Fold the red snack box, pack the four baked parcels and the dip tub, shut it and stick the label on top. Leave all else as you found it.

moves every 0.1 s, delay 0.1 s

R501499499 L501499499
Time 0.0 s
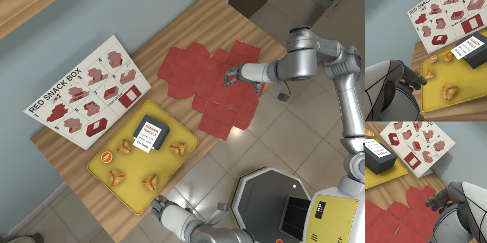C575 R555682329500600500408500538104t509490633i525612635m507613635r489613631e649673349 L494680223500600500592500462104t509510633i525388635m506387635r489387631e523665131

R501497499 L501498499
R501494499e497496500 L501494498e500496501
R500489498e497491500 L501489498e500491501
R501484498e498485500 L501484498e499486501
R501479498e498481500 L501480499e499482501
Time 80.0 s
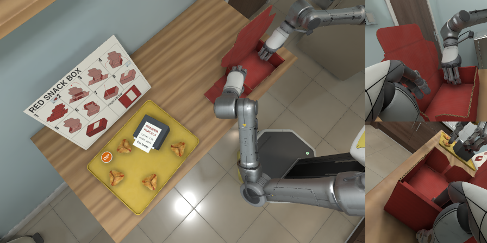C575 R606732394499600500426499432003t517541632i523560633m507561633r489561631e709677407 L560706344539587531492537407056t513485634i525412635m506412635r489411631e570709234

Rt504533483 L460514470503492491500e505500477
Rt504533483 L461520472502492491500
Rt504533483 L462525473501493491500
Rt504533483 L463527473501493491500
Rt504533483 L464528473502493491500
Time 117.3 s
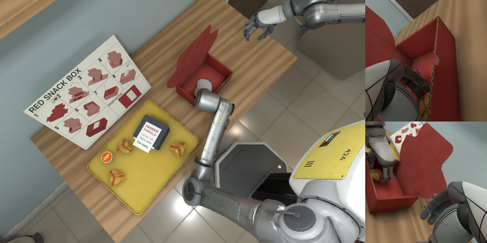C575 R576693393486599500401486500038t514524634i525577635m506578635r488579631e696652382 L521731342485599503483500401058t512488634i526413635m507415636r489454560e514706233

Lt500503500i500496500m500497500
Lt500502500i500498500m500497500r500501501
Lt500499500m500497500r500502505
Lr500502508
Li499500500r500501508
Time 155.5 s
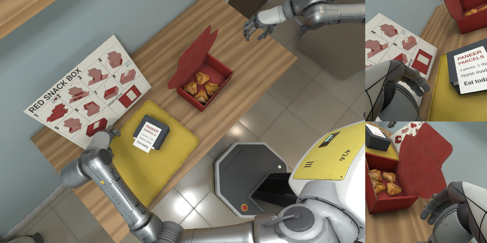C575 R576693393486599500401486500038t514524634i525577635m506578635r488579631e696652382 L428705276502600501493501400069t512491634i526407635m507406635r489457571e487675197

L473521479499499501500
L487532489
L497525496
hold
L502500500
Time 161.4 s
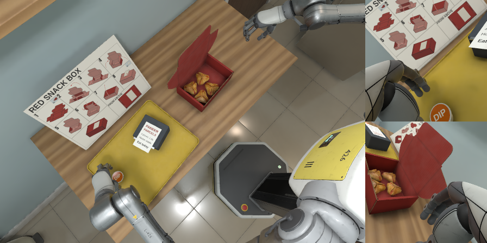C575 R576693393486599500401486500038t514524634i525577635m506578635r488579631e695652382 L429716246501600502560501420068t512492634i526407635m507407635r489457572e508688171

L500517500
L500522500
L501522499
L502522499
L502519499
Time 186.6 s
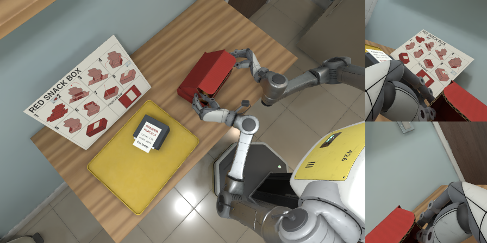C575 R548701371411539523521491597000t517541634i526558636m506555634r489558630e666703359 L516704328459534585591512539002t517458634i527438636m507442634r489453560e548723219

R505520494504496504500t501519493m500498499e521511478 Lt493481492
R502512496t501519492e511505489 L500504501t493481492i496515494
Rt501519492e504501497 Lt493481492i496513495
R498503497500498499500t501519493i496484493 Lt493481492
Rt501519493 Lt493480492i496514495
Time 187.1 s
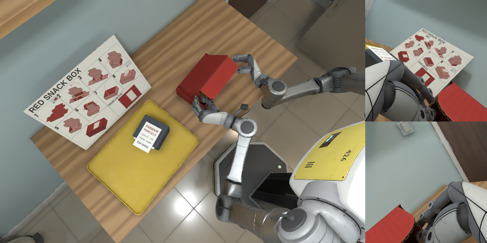C575 R551707369408533523519487597000t517541634i526558636m507555633r489558630e674708350 L516707328460533585592513538002t517458634i526439636m506442634r489453560e547723215

Rt501519493 Lt493480492
Rt501511497i498491497m500499500 Lt496489496i498508497m500502499
Rt500501500i500499500m500499500 Lt500499500i500501500m500501500
Rt500499500i501500500m500501500r500501500 Lt500501500i501500500m500499500
Ri500500499 Li500499500
Rt500499499i500500499m500502499r500502500 L501500500500501500500t500501500m500499500
Ri499500499m500502500r500502500 Li500500499m500498500
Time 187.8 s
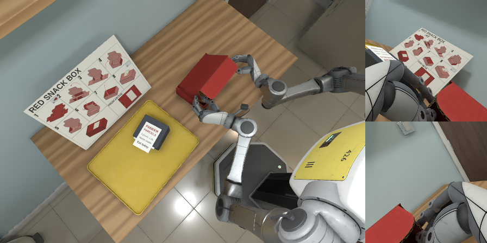C575 R550707369408534522518487597004t517539635i526561637m507556633r489558630e674708350 L517707328461534585592513537005t517460634i526436636m506441634r489453560e547723215

R499500498t499496500i499503500m500505501r500505500 Lt499504500i500497499m500495500
Rt499493500i500509499m500509501r500509501 L500500500t499508500i500493499m500491501r500502505
Rt499491500i500512498m500511501r500511501 Lt499508500i499492499m500491501r500503507
Rt499495500i499510498m500509501r500507501 Li499494499r500503507
Ri499502500 Lm501497500r500501506
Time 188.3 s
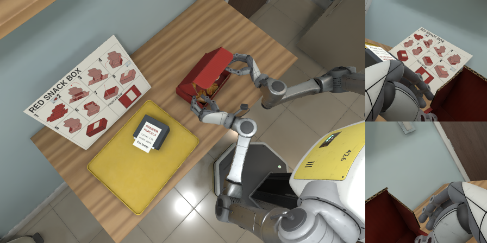C575 R550707369408534521518487598023t515531634i525572635m507568634r489570631e674708350 L517708328461534586592513537022t516468634i526427635m506431635r489456566e547723215

Ri500498501 Lt500501500i500501500
Ri500496500 Lt500501500i500503501
Ri500498500 Lr500500501
Li500502500
hold
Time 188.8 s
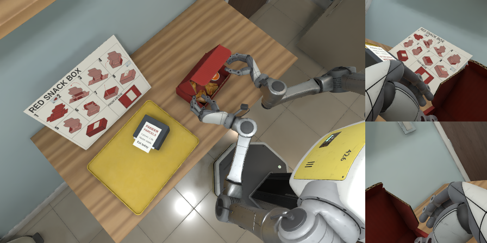C575 R550707369408534521518487598025t515530634i525571635m507571635r489571631e674708350 L517708328461534586592513537024t515469634i526429635m507430635r489456571e547722215

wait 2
R506498495t499497500i500503500m500504500r500504500e505504493 L505498495t499503500i500497500m500496500
R516495488i500504500r500505500e516508481 L515496486500501500500t499504500i500496500
R524490487502497497500i500503500r500503500e524501487 L516494480498504499500i500497500
R523482497505493493500t499496500i500505500m500505500r500505500e526485511 L504493480495510497500t499504500i500496500m500496500
R517479510508489489500t499493500i500507500m500507500r500507500e524470532 L490495484493515495500
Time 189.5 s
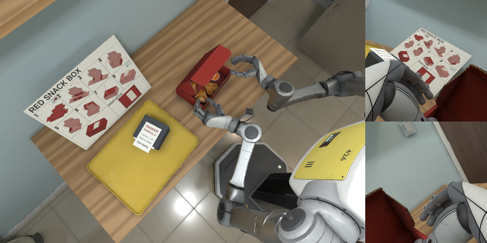C575 R557705365409537519514485598032t515527634i525575635m507575635r489575631e680709345 L521706323465536586594513533031t515473634i526426635m507426635r489456571e548723211

R511478518509488488500t498490500i500510500m500510500r500510500e521461541 L481496488492517495500
R510477519509488487500e520455542 L478496489492518495500
R510476517508488487500e518451540 L478495489492517495500
R509478513508487487500e515450536 L480496489492517495500
R506480509509487488500t500499500e510452532 L480497493492517495500
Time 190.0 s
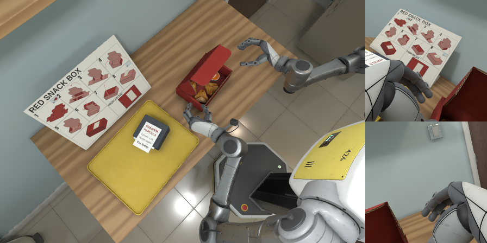C575 R563694373416554507488471595052t513517634i525585635m507585635r489586631e691689364 L513705318496550586600506502037t514476634i526423635m507423635r489456571e530715196

R501483504509488488500e504456529 L477498497491517495500
R497485499509488487500 L475498503491517495500
R494487495508488487500t500497500i500503500m500503500r500503500 L474500509492517495500t500503500i500497500m500498500
R492489490508487487500t499494500i500506500m500506500r500506500 L473502516492517495500m500497500
R490490487508487487500t499492500i500508500m500508500r500508500 L471504523491517495500
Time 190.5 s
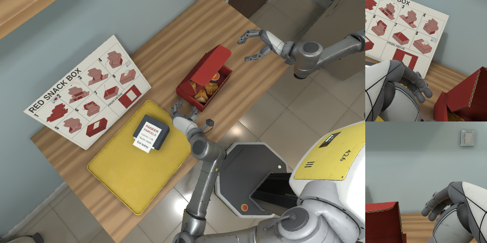C575 R563688374430571499461462584056t513515634i525587635m507587635r489587631e692668378 L502706319526561575596495471040t514477634i526421635m507421635r489456571e505696188

R488491485509487488500 L471505527491517495500e455450525
R487491484509488488500 L470505529491517495500
R486491482508488487500 L470504530492517495500
R483491479508488486500e463478519 L470504530492517495500
R479491476509489486500e452481518 L470505530491516495500
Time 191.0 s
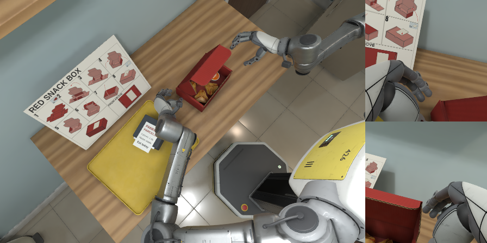C575 R556684366448586497435463566070t512508634i525594635m507594635r489594631e681656387 L489709333552567553581480445043t514478634i526420635m507420635r489456571e484671201

R472492472510492486500e436489515 L471505530491516496500
R463494465510496487500e415497508 L476505532491517498500
R456495461510499487500i501500500e401498500 L488505536492517500500
R454495458510500487500e397495490 L509508540493517503500
R463496466509500489500e418494486 L525511542494517506500
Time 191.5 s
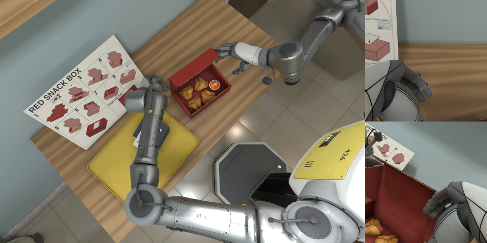C575 R539682350470595509422470555070t512508634i524593635m507594635r489594631e645652393 L479713349568569524560467427042t514478634i526420635m507420635r489456571e476651228

R481496480e456495490 L534511543494517508500
L538510543495517509500
R503498500500500500500 L539509544495517509500
L533509536496514508500
L518505518498507505500
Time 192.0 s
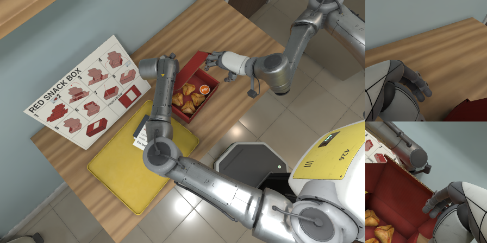C575 R532681344477596515420473553070t512508634i525594635m507594635r489594631e623650389 L495719370562578497538466414042t514478634i526420635m507420635r489456571e486652260

L505502503t500502500
Rm500500501
L500499498500500500500
L501499499
R501499500
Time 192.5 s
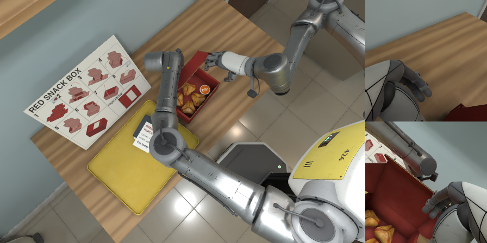C575 R532681344477596515420473553070t512508634i525594635m507594636r489594631e623650389 L497720373560580493536466413042t514478634i526420635m507420635r489456571e490653267

Rm500500499 L493495494502498500500t500498500i500503500m500503500
L476486483505494498500t500495500i500502500m500502500
L463481471507491497500t501488498i499505499m499505499r500500498e478496460
L460482461507489496500t502481495i499509498m499509497r500500497e476495452
L464485457507488495500t499503500i500500501m500500501r500500501
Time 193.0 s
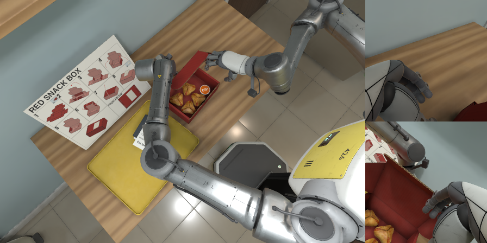C575 R532681344477596515420473553070t512508634i525594635m507593635r489594631e623650389 L487715366562578504543471415030t515470633i525424635m507424634r489456570e484652258

L466487455506487495500
L467488455505488495500i501495501m500495502
L466487456505488495500
L469487455505487496500e493494451
L473486454506486496500e495491449
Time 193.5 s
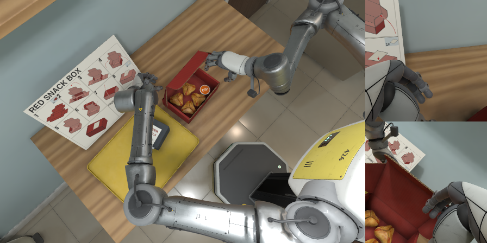C575 R532681344477596515420473553070t512508634i525594635m507593635r489594631e623650389 L469708344564572527559475423037t514476634i526422635m506422636r489456571e476650229

L481484456507485498500
L495482460507484500500
L509479465508484502500
L520479468508484502500
L524479471509484503500
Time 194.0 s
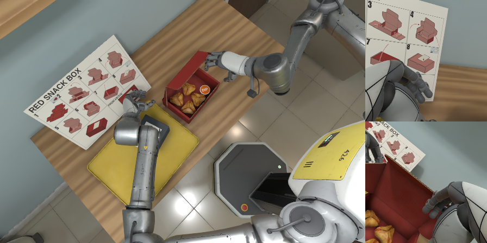C575 R532681344477596515420473553070t512508634i525594635m507593635r489594631e623650389 L463699324553567552579484440037t514476634i526422635m506422636r489456571e476645199

L524479472509484503500
L522479472509484503500
L522479472509484503500
L522480473509484504500
L522480473509483504500
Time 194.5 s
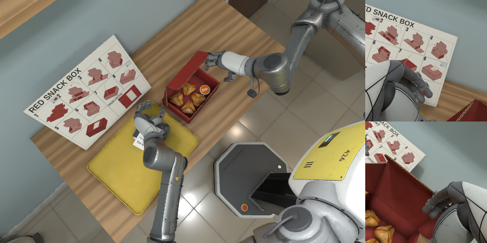C575 R532681344477596515420473553070t512508634i525594635m507593635r489594631e623650389 L473688310530561573593497464037t514476634i526422635m506422636r489456572e487661177

L521483478509483503500
Rm500501501 L519489487507482502500
L517498499505481502500
L515506511503481501500e515550540
L512508515502484500500e511540542
